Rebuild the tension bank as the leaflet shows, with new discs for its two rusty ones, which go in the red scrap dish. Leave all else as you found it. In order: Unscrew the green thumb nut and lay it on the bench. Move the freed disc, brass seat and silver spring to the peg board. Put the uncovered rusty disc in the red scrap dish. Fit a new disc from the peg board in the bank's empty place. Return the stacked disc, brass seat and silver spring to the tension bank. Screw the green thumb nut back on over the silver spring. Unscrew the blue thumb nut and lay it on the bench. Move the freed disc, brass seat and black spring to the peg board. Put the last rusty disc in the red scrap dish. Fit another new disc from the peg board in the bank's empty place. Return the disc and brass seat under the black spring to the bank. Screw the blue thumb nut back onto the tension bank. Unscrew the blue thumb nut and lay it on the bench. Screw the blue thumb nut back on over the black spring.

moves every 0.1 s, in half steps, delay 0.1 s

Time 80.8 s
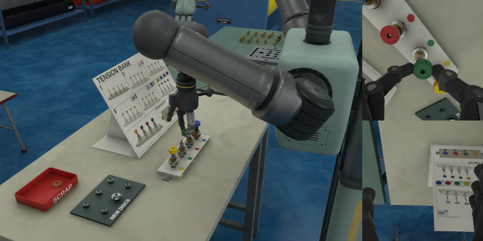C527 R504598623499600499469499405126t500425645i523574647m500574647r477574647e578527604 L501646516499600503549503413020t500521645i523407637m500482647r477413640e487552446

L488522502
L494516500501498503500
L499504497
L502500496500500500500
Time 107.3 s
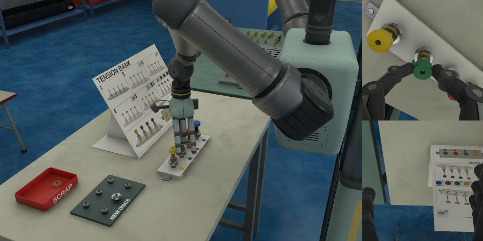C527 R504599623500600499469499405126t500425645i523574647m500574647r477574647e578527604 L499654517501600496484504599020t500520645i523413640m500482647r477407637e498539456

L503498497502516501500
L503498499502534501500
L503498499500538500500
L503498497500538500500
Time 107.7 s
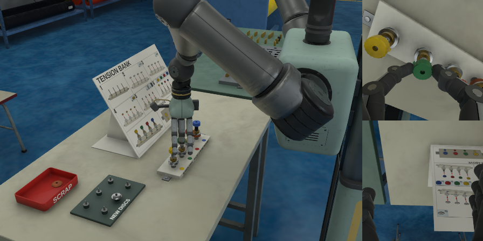C527 R504598623500600500469499405126t500425645i523574647m500574647r477574647e578527604 L499654517500600497504503600020t500520645i523413640m500482647r477407637e499538457

L502498496500538500500
L501498498500538500500e511490509
L503498497500540500500
L503498497500538500500
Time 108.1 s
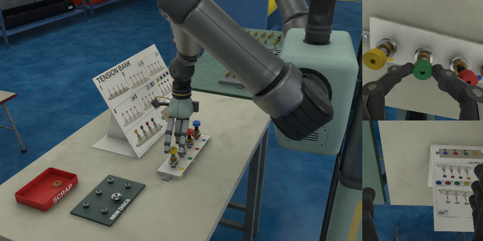C527 R504599623500600499469499405126t500425645i523574647m500574647r477574647e578527604 L499654517499600497529504596020t500520645i523413640m500482647r477407637e500536458

L502498496500538500500
L502498496500538500500
L503498497500538500500
L503498497500538500500
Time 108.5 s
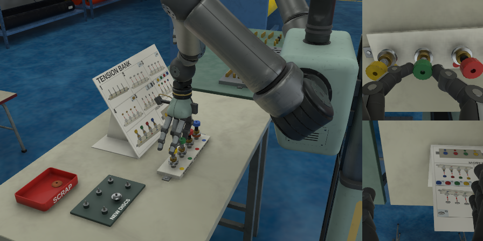C527 R504599623500600499469499405126t500425645i523574647m500574647r477574647e578527604 L499654517498600497559504581020t500520645i523413640m500482647r477407637e502534459

L502498496500540500500
L502498496500538500500
L502498496500538500500e510492506
L502498496500538500500
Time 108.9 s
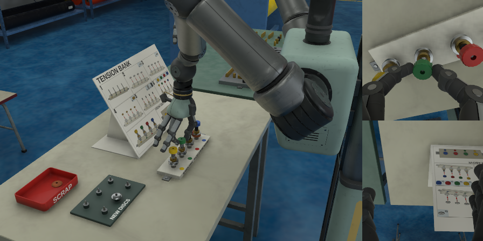C527 R504599623500600499469499405126t500425645i523574647m500574647r477574647e578527604 L499654517497600498580504560020t500520645i523413640m500482647r477407637e504532459

L502498496500540500500
L502498496500538500500
L502498496500488500500
hold
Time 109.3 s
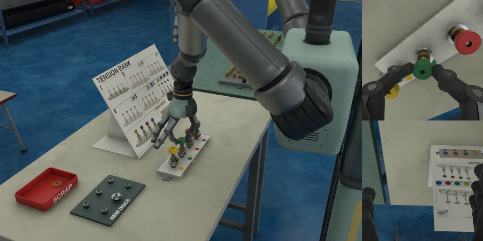C527 R504599623500600499469499405126t500425645i523574647m500574647r477574647e577527604 L499654517497600498590504543021t500520645i523413640m500482647r477407637e506531460

hold
hold
hold
L501498498500494500500t500497499m500506498
L501498498500492500500t500499500m500501500
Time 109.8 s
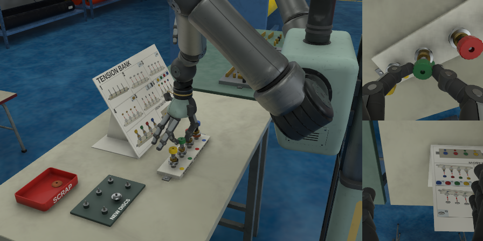C527 R504599623500600499469499405126t500425645i523574647m500574647r477574647e577527604 L499654517497600498584504554020t500520645i523413640m500482647r477407637e505532460

Lt500501500m500499500
L502498496502502501500
Lt500501500m500499500
Lt500501500m500499500
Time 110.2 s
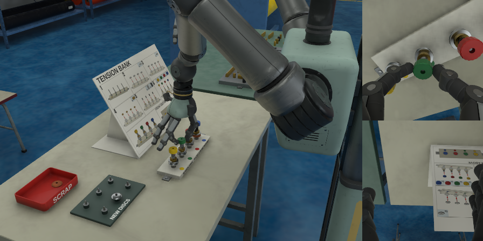C527 R504599623499600499469499405126t500425645i523574647m500574647r477574647e577527604 L499654516497600498584504554024t500522645i523413640m500481648r477407637e504532459

Lt500504500m500496500
Lt500507499i500493496m500494499r500496497
Lt500504499i500490493m500496499r500494495
Lt500501500i500489492r500495496
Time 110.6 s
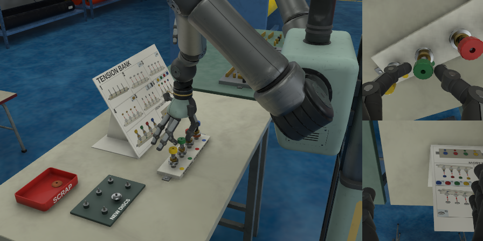C527 R504599623500600499469499405126t500425645i523574647m500574647r477574647e577527604 L499654516497600498584504554033t500527645i523408637m500476647r477404635e504532459

Li500491493r500496496
L503488499r500496497
L503474499i500496497r500496496
L506466507500504500500
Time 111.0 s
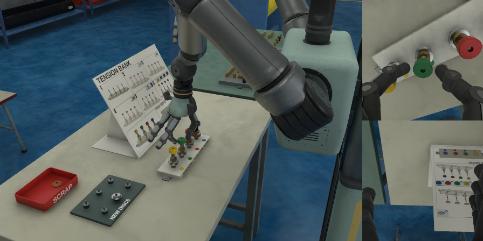C527 R504599623500600499469499405126t500425645i523574647m500574647r477574647e577527604 L499652517497600498584504554033t500526645i523399631m500475647r477402634e505531459

L511466520500510500500
L524474547500528500500r500495496
L535486573500546500500e532496563
L542494591500556500500r500497497e541502580
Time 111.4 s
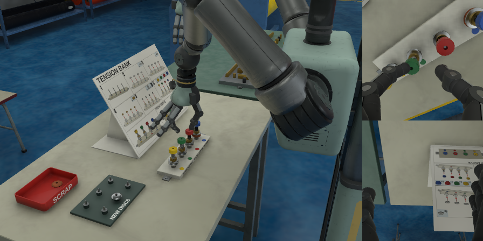C527 R504598623500600500469499405126t500425645i523574647m500574647r477574647e577527604 L502646524497600499592503540033t500526645i523398629m500475647r477401633e509528461

L545494595500558500500r500497497
L539494579500548500500r500497497
L528494553502532501500
L514496523502516501500
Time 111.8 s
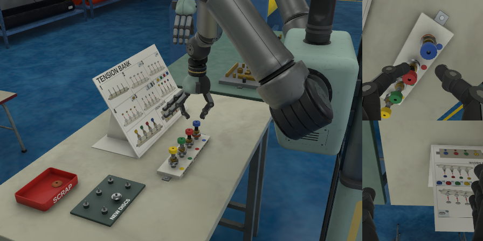C527 R504599624499600499469499405126t500425645i523574647m500574647r477574647e577527604 L511645544496600499600504503033t500526645i523398629m500475647r477401632e518529477

L504498506
hold
Lr500496496
hold
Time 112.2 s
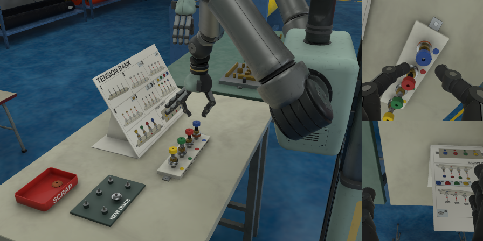C527 R504598623500600500469499405126t500425645i523574647m500574647r477574647e577527604 L512645546496600500600504498033t500526645i523398629m500475647r477400632e519530480

L502512496
L502530496e480522511
L501538498e469534513
L501536498500498500500t500498500m500501500r500497497e473532513
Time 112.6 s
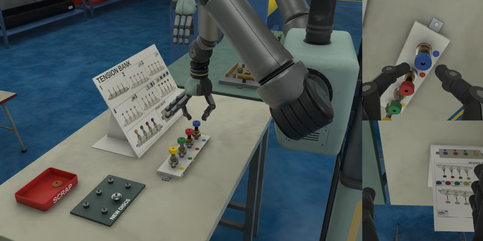C527 R504598623499600499469499405126t500425645i523574647m500574647r477574647e577527604 L512650546496600500600504498033t500526645i523398629m500475647r477400632e516534481

L502522496t500495500m500505500
L502506496502502501500t500494500
Lt500494500m500505500r500497497
Lt500494500m500505500
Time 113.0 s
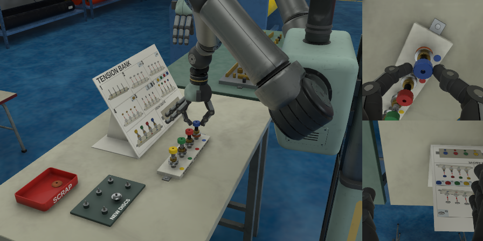C527 R504599623500600499469499405126t500425645i523574647m500574647r477574647e577527604 L512653546496600500600504498024t500522645i523398629m500479647r477401632e514536482

L501498498t500499500m500505500
Lt500497499m500503499r500497497
L501500498500498500500t500495498i500504503m500507497r500499499
L501500498500462500500t500494498i500506505r500501501
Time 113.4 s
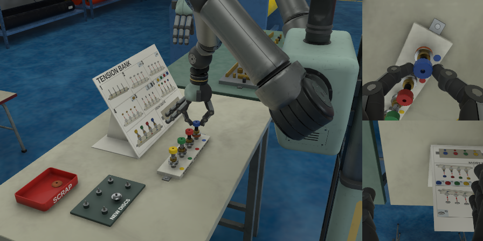C527 R504599623500600499469499405126t500425645i523574647m500574647r477574647e577527604 L512653546496600501600504498021t500521646i523398629m500482647r477401633e514536482

L501498498500418500500t500493498i500506505m500507498r500502502
L500498500500396500500i500506505r500502502
L501498498500390500500i500506505r500503502
L501498498502390501500i500505504
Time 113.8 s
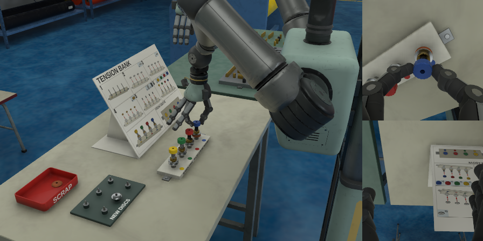C527 R504599623499600499469499405126t500425645i523574647m500574647r477574647e577527604 L512653546497600498576504564020t500520645i523406636m500482647r477405636e509541482

L501498498502388501500i500502501
L499498497500388500500i500499499
L499498497500390500500e480528500
L501498498500390500500
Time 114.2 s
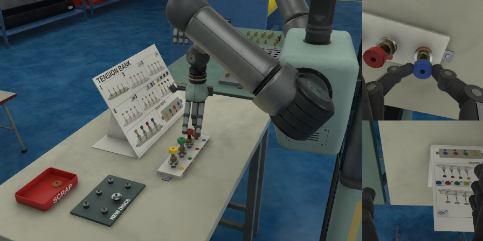C527 R504599623499600499469499405126t500425645i523574647m500574647r477574647e577527604 L512653546500600496503504600020t500520645i523410639m500482647r477410639e503548481

L501498498500388500500
L500498496500390500500
L502498496500390500500
L502498496500390500500
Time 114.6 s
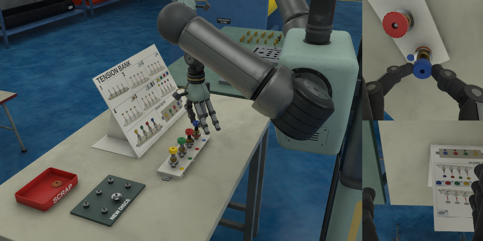C527 R504599623500600499469499405126t500425645i523574647m500574647r477574647e577527604 L512653546503600497427504568020t500519645i523410639m500481647r477410639e497555479

L502498496500390500500e488516493
L502498496500390500500e494504493
L502498496500390500500
L502498496500390500500e494504493
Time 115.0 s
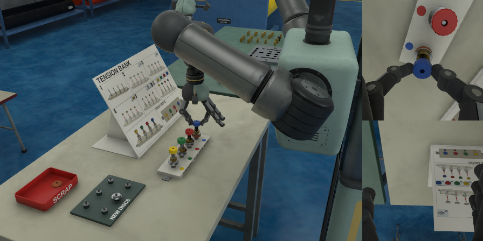C527 R504598623499600499469499405126t500425645i523574647m500574647r477574647e578527604 L512653546504600500400504491020t500519645i523410639m500481647r477410639e494559477

L502498496500390500500
L503498497500390500500e499500497
L503498497500388500500e499500497
L503498497500390500500e500500500
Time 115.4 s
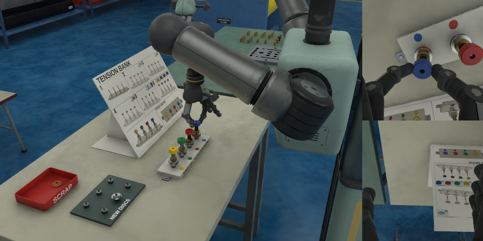C527 R504599623500600499469499405126t500425645i523574647m500574647r477574647e577527604 L511653546503600502432504427020t500519645i523410639m500481647r477410639e493559476

L503498497500390500500e500500500
L503498499502390501500e503496503
L503498499502390501500t500495499m500507498r500496497e503498503
L503498499500410500500t500498499i500499499m500503499r500499499
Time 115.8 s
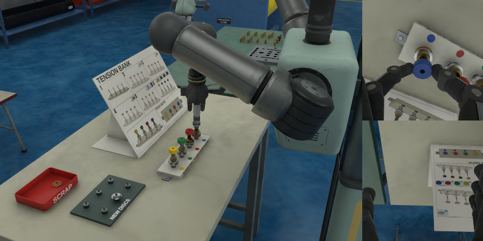C527 R504598623499600499469499405126t500425645i523574647m500574647r477574647e578527604 L512653546500600504519504402020t500520646i523410639m500482647r477410639e494558475

L503498499500442500500t500500499i500499500m500499500r500499500
L501498498500504500500t500501500
L501498498500572500500m500499500e507482499
L502498496500606500500t500501500i500499500m500499500r500499500
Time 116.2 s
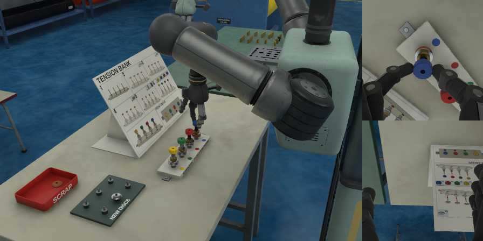C527 R504599623500600499469499405126t500425645i523574647m500574647r477574647e577527604 L512653546500600503519503402023t500521646i523410639m500480647r477410639e494558476

L502498496500614500500t500502500i500502501m500497500r500502501e513472499
L499500497500614500500t500506500i500498498m500494500r500498498
L499500497500610500500t500505499i500494496m500496499r500494496
L501498498500610500500t500503499i500489492r500489492e522472509
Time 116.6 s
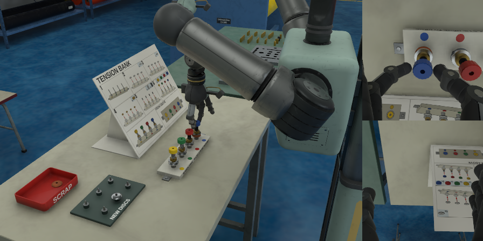C527 R504599623500600499469499405126t500425645i523574647m500574647r477574647e577527604 L512653546503600503438504422032t500526646i523411640m500476647r477412640e497552476

L501498498500612500500i500491494r500491494
L501498498500614500500i500490492r500490492
L503498499500612500500i500495496e530472517
L501498498500612500500i500495496r500495495
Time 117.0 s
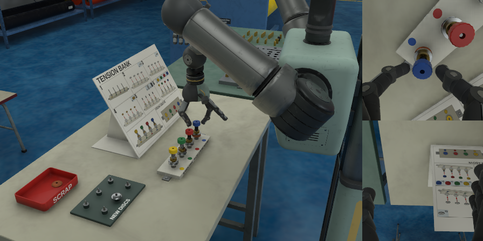C527 R504598623500600499469499405126t500425645i523574647m500574647r477574647e577527604 L512653546504600500400504495033t500527645i523400632m500475646r477400632e503545479

L501498498500614500500
L501498498500612500500i500498498r500498498e538472518
L502498496500612500500r500498498
L502498496500612500500i500498498e521488513
